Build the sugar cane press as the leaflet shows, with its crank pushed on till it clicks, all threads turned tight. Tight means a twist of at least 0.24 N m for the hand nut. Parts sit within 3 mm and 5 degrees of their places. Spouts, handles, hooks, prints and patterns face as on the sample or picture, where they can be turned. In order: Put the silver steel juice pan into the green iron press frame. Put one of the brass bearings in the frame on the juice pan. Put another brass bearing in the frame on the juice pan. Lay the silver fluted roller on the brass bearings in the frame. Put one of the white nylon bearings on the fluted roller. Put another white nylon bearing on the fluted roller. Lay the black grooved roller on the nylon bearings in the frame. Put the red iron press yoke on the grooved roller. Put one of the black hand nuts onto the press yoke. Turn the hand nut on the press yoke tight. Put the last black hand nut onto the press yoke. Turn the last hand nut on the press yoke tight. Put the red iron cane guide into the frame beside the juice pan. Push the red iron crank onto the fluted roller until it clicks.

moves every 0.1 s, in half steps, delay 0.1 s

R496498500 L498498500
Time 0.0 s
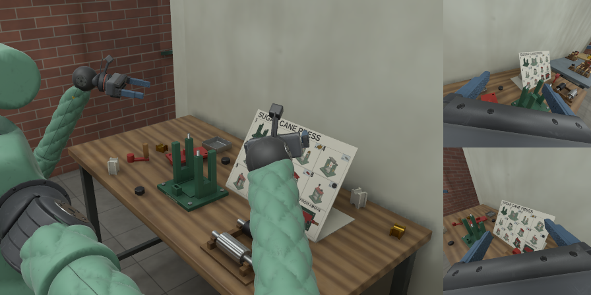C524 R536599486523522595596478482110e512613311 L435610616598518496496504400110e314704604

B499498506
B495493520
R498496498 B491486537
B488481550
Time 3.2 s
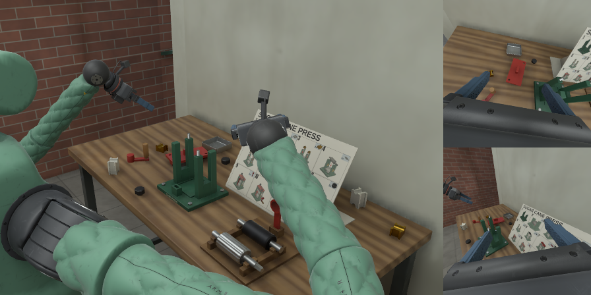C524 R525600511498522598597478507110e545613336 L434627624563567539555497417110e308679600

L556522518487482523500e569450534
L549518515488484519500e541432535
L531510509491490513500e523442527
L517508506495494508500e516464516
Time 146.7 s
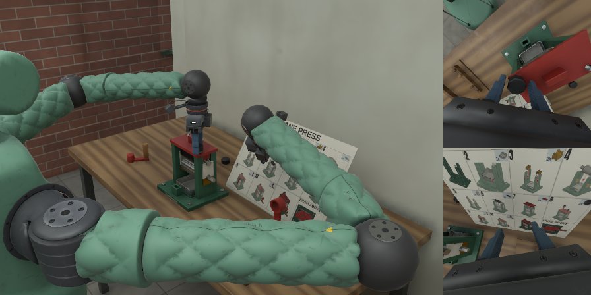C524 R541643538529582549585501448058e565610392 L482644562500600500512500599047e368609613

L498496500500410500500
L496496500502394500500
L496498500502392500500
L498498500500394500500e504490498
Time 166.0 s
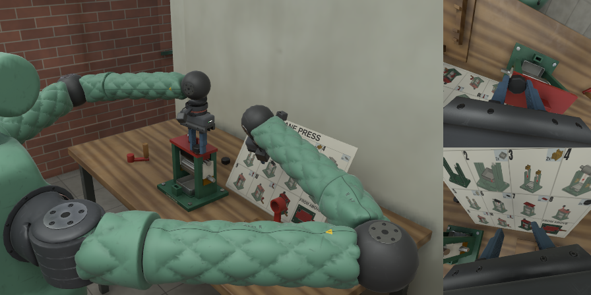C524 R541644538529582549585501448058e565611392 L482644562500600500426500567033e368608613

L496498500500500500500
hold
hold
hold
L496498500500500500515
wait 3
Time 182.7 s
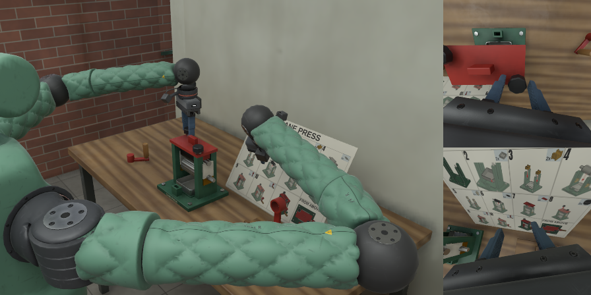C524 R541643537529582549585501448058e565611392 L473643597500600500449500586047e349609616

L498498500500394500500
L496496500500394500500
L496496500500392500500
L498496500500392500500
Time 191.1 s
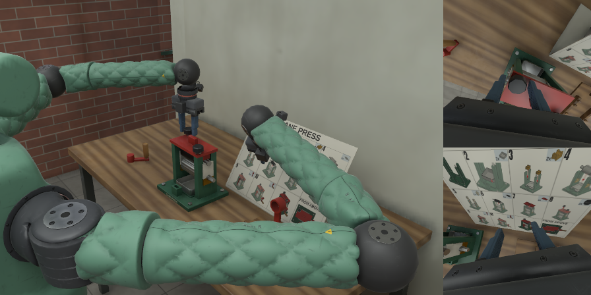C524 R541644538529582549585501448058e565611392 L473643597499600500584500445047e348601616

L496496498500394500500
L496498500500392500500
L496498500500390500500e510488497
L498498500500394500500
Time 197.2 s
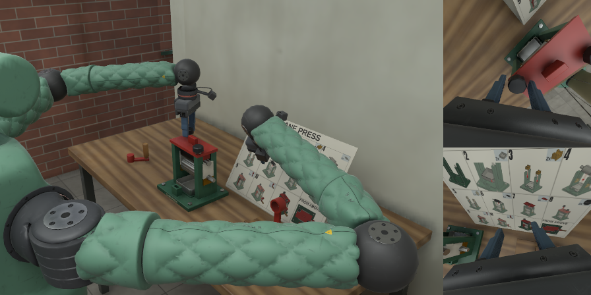C524 R541644538529582549585501448058e565611392 L473644597500600500476500403047e348604616

L498496498500392500500
L496496498500390500500
L498498498502394500500
L498496500502394500500
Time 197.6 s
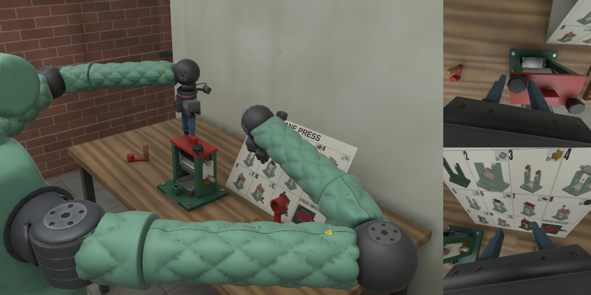C524 R541643538529582549585501448058e565611392 L472644597499600499555500417047e348601616

L498496500500390500500
L496498500500392500500e506492499
L496498500500392500500
L496496500500392500500
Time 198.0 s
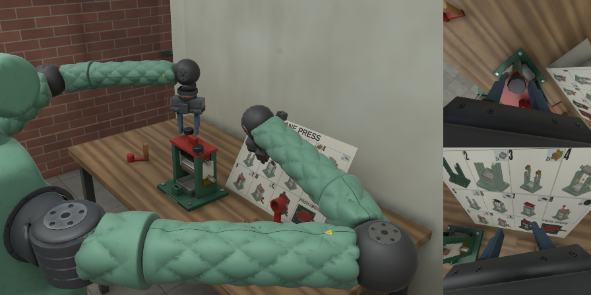C524 R541644538529582549585501448058e565611392 L473644597499600500599500483047e348599615

L498498500500392500500
L498498500502394500500e510488497
L498496500502406500482
L496496498500450500500
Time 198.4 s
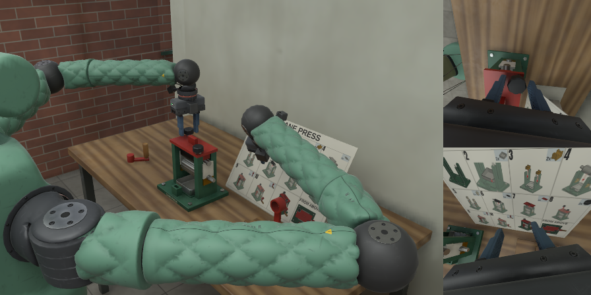C524 R541644538529582549585501448058e565611392 L473644597500600500579500561047e347596615

L496498498498494500500
L496498500500522500500
L496498500500546500500
L496498500498576500491
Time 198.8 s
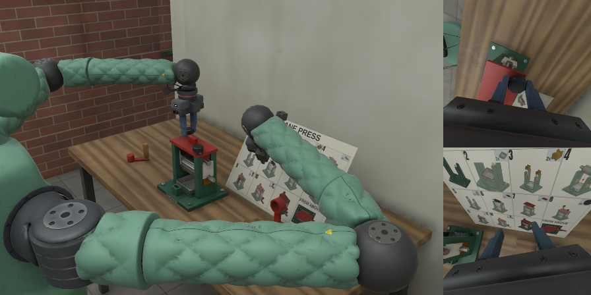C524 R541644538529582549585501448058e565611392 L473644597500600500569500572035e347595615

L496498500500598500500
L496498500500606500500e512516501
L498498500498606500500
L496498500500610500500
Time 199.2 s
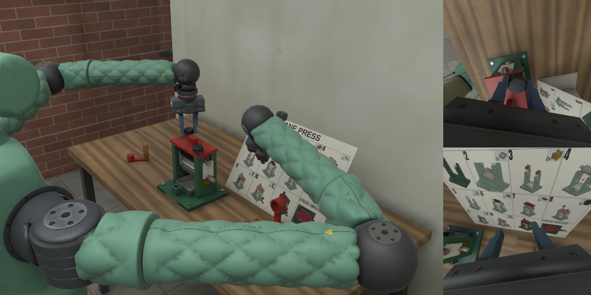C524 R541644538529582549585501448058e565611392 L473644597500600500599500514034e347598615

L496498500500606500500
L496498500500606500500
L498498500500608500500e510514501
L498498500500606500500
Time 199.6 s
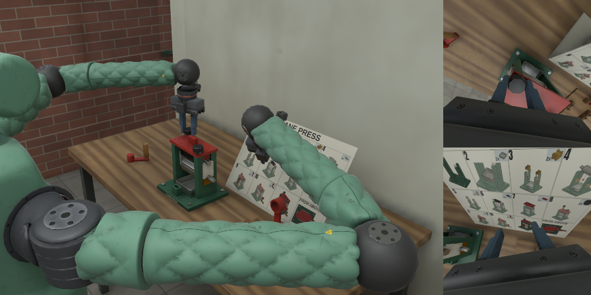C524 R541644538529582549585501448058e565611392 L473644597500600500577500436034e348601616

L498498500500608500500
L496498500500608500500
L496498500500608500500
L496498500498608500500e510516501
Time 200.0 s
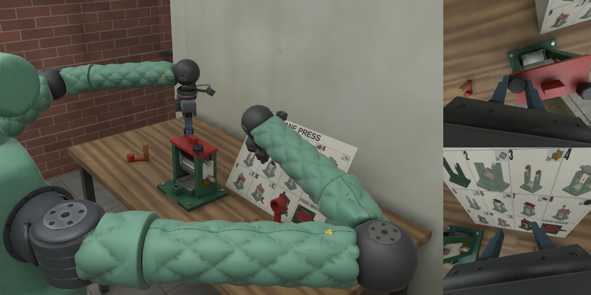C524 R541643538529582549585501448058e565611392 L473644597500600500507500400034e348604616

L498498500498606500500
L498498500498606500500
L498498500498606500500
L496498500498608500500e512510499
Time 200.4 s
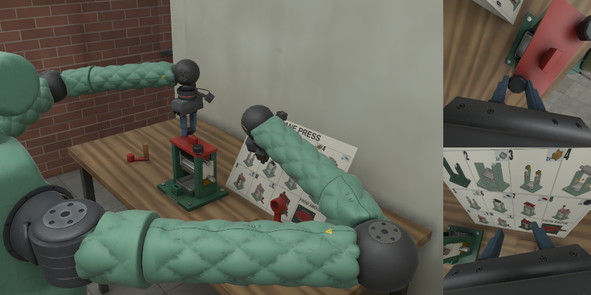C524 R541643537529582549585501448058e565611392 L473644597500600500432500427034e349606616

L496498500498606500500
L496498500500606500500
L496498500500606500500
L496498500500608500500
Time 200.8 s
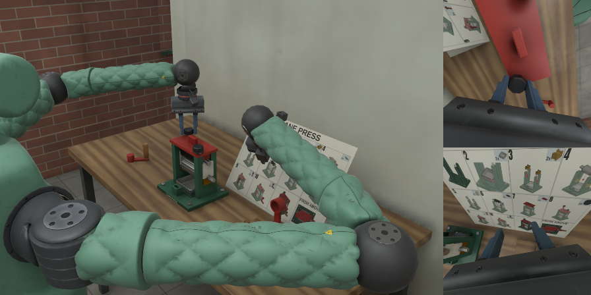C524 R541644538529582549585501448058e565611392 L473644597500600500400500500034e349608616

L496498500500606500500
L496498500500608500500e512508499
L496498500500606500500
L496498500500606500500
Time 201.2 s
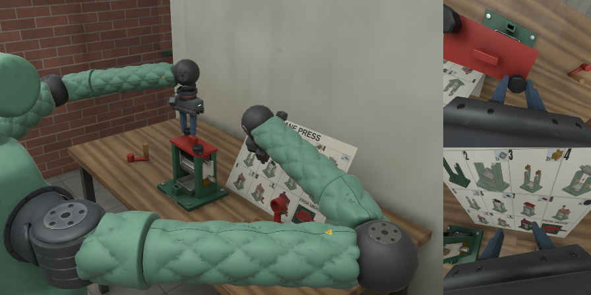C524 R541644538529582549585501448058e565611392 L473644597500600500432500574034e349609616

L496498500500592500500
L496498500500552500500
L496498500500516500500
hold
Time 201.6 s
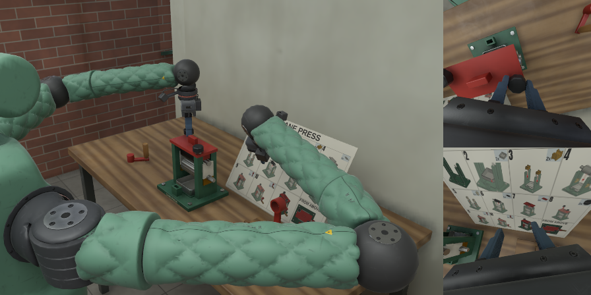C524 R541643538529582549585501448058e565611392 L473644597500600500489500599034e349611616

hold
L496498500500500500513
hold
hold
hold
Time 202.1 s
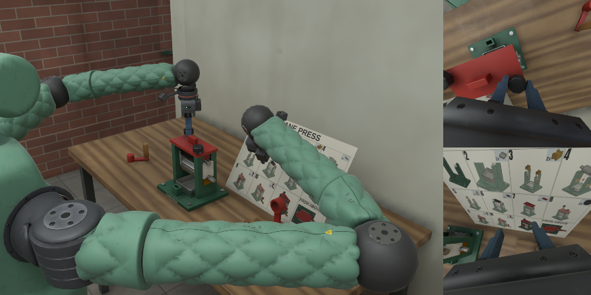C524 R541644538529582549585501448058e565611392 L473644597500600500490500600045e349611616

L498496498500494500500
L498496498500480500500
L498498500500458500500
L496498500500428500500e508496499
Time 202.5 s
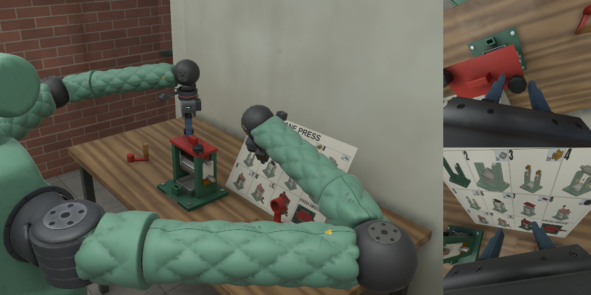C524 R541643538529582549585501448058e565611392 L473644597500600500483500599047e350611616

L496496500500404500500
L496496500500394500500
L498498500500390500500
L498498500500394500500
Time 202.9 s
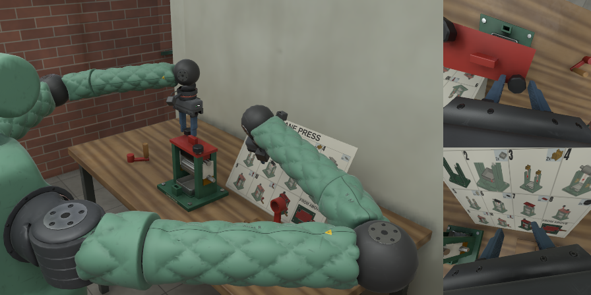C524 R541643538529582549585501448058e565611392 L472644597499600500425500567047e349609616

L498498500500396500500e508494499
L496498500500394500500
L496496498502390500500
L496498498502394500500
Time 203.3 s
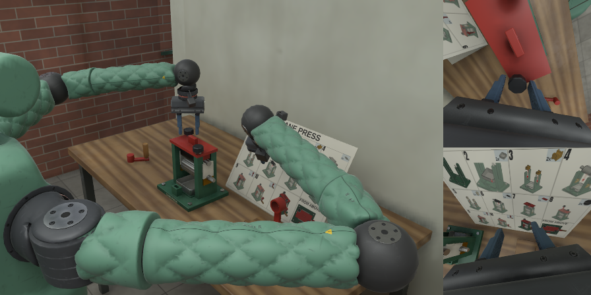C524 R541643538529582549585501448058e565611392 L473644597499600499400499491047e349607616

L498496500500394500500
L498496500500394500500e506492499
L498496500500390500500
L496496500502392498500
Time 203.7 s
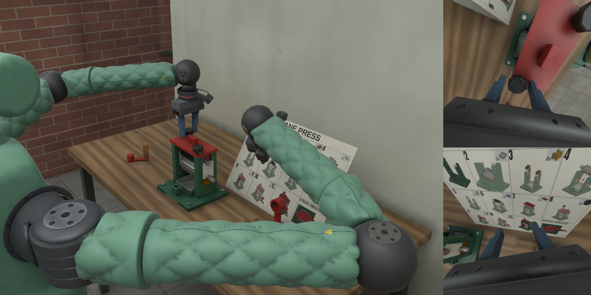C524 R541644538529582549585501448058e565611392 L473644597499600500438499421047e349605616

L496498500502394500500
L498498500500394500500
L498498498500392500500e506492499
L496496500500390500500
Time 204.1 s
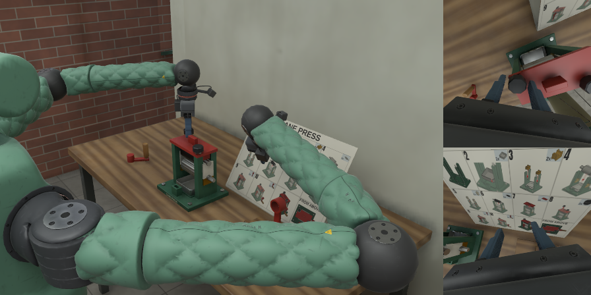C524 R541643538529582549585501448058e565611392 L473644597499600500516500401047e348604616

L496496500500394500500
L498498498500392500500
L498496498502392500500
L498496500502392500500e510486497
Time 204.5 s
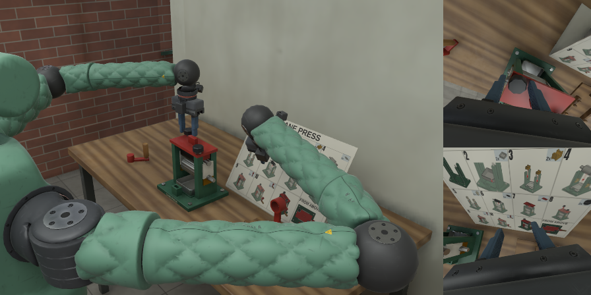C524 R541643538529582549585501448058e565611392 L472644597499600499583500445047e348601616

L496496500500392500500
L496498500500394500500
L498498500500392500500
L498496500500392500500
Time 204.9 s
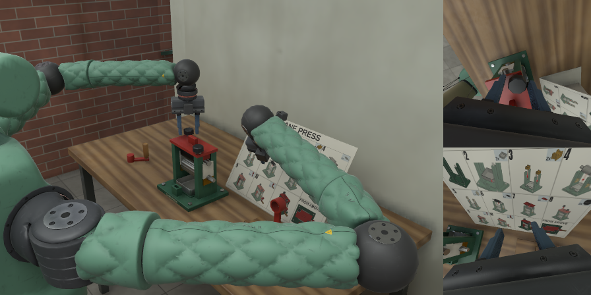C524 R541643537529582549585501448058e565611392 L472644597499600500597501523047e347598615

L496496500500406500482
L496498500500448500500
L496498498500494500500
L498498498500522500500e512502499
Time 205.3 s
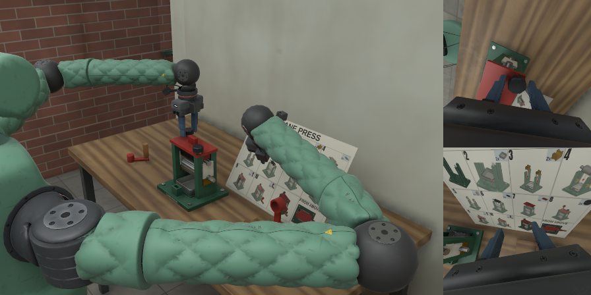C524 R541643538529582549585501448058e565611392 L472644597500600500564501577037e347596615

L498498498500546500500
L498498500500576500491
L498498500500598500500
L498498498500606498500
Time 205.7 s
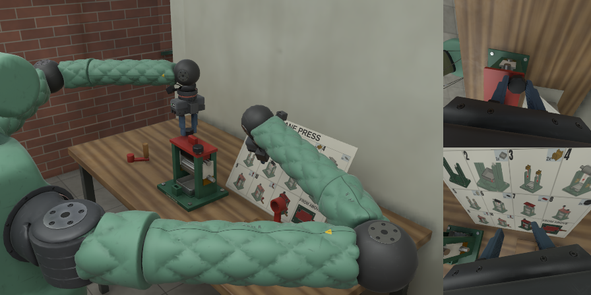C524 R541644538529582549585501448058e565611392 L472644597499600500587501550034e347597615

L498498498500606498500
L496498498500608500500e510516501
L496498498498608500500
L496498498498608500500
